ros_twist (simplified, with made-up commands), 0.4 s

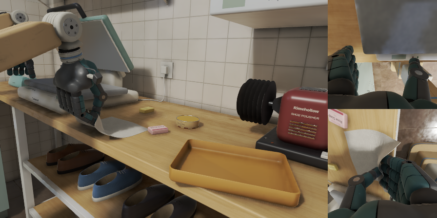R 439 -287 920, 30 9 -95, -95 3 -30, 0, tips 0 -15 181, 43 6 184, 14 6 184, -14 6 184, -43 6 184. L 501 419 995, 0 0 -100, 0 -100 0, 156, tips 0 97 180, 43 -93 183, 14 -93 183, -14 -93 183, -43 -93 183. Camera 68 -901 1115, 74 63 -24, 65 -76 3

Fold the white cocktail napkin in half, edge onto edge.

right_twist: {linear: {x: 0.114, y: 0.002, z: 0.045}, angular: {x: -0.10, y: 0.31, z: 0.04}}
right_gripper: {position: 0.000}
right_thumb: {thumb_x: 0.000, thumb_y: 0.008, thumb_z: -0.004}
right_index: {index_x: 0.000, index_y: -0.004, index_z: -0.001}
right_middle: {middle_x: 0.000, middle_y: -0.004, middle_z: -0.001}
right_ring: {ring_x: 0.000, ring_y: -0.004, ring_z: -0.001}
right_little: {little_x: 0.000, little_y: -0.004, little_z: -0.001}
left_twist: {linear: {x: 0.000, y: 0.000, z: 0.000}, angular: {x: 0.00, y: 0.00, z: 0.00}}
left_gripper: {position: 0.156}
left_thumb: {thumb_x: 0.000, thumb_y: 0.000, thumb_z: 0.000}
left_index: {index_x: 0.000, index_y: 0.000, index_z: 0.000}
left_middle: {middle_x: 0.000, middle_y: 0.000, middle_z: 0.000}
left_ring: {ring_x: 0.000, ring_y: 0.000, ring_z: 0.000}
left_little: {little_x: 0.000, little_y: 0.000, little_z: 0.000}
